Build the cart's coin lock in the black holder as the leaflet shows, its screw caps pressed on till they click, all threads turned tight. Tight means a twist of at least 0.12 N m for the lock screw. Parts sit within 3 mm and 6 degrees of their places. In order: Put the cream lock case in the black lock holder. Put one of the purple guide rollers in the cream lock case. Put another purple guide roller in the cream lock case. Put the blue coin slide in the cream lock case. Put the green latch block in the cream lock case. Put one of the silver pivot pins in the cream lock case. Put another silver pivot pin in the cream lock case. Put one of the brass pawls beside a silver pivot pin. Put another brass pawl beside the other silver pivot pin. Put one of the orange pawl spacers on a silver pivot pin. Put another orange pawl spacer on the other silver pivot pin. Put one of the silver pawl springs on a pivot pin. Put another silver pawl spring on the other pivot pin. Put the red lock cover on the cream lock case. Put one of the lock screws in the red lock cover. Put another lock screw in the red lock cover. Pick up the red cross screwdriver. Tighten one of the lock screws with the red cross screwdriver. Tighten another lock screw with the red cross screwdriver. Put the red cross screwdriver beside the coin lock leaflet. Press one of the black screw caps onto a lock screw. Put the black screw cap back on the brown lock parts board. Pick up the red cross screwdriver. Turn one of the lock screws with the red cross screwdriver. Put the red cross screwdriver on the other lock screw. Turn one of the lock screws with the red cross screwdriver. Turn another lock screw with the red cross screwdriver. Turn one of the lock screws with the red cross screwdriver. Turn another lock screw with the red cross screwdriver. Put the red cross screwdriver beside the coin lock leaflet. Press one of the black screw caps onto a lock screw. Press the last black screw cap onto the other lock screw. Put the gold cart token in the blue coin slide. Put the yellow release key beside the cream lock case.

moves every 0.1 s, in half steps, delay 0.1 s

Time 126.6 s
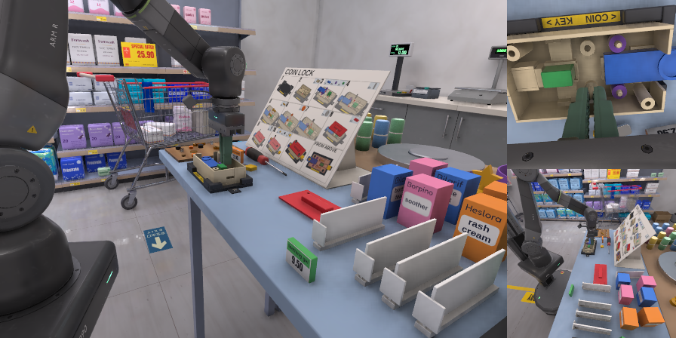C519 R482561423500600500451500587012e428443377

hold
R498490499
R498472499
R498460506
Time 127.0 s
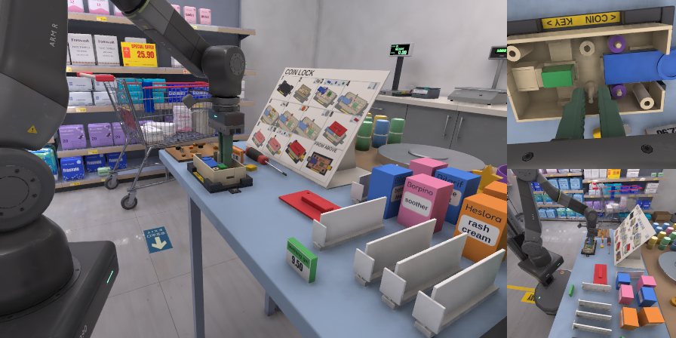C519 R482558423500600500451500587013e427442375

R499464518
R496476545
R492486577
R490494599
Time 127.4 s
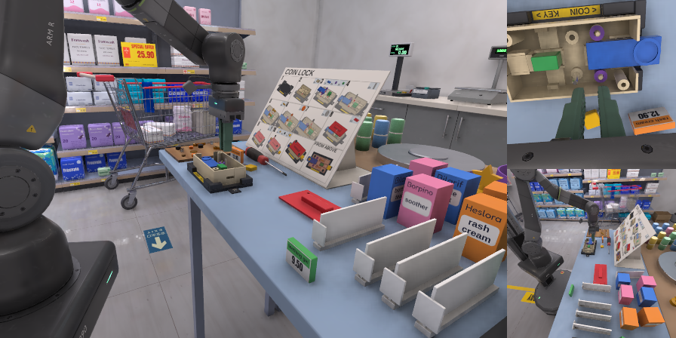C519 R481553433500600500451500587013e426443378

R489498609
R487500610
R487498610
R489498609
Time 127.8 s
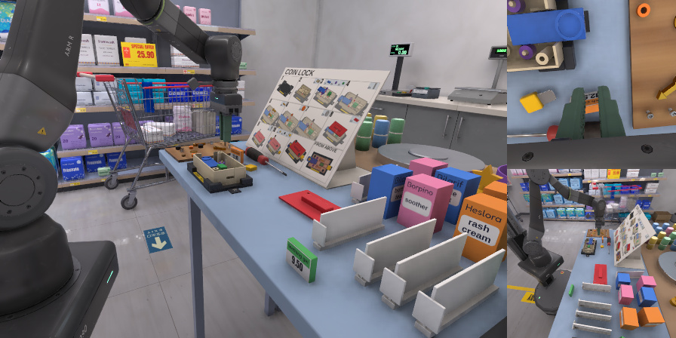C519 R479552457500600500451501587013e429449393

R489498609
R490500607
R488500605
R491502587
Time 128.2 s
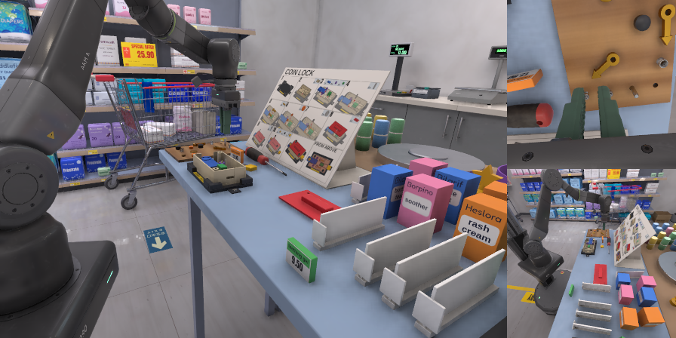C519 R477553480500600500451501587013e430459408

R492506560
R495506534
hold
hold
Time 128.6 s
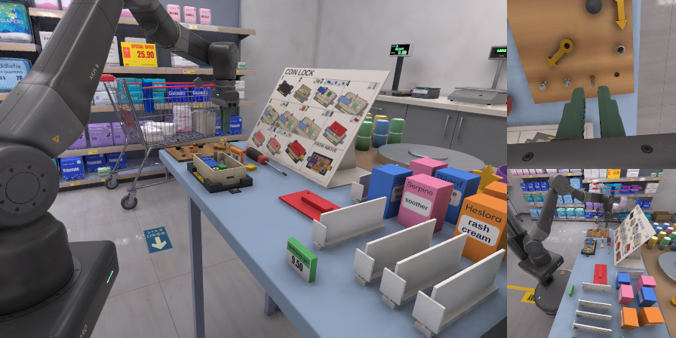C519 R475554489500600500451500587013e430464414

hold
R501498498
R501500498500500500505
R501508498
R501520498
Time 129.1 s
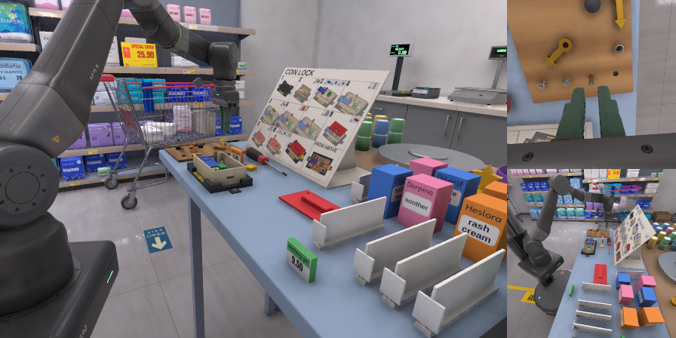C519 R476554489500600500451500587013e431464414

R501532498
R499538498
R499534498
R499522498
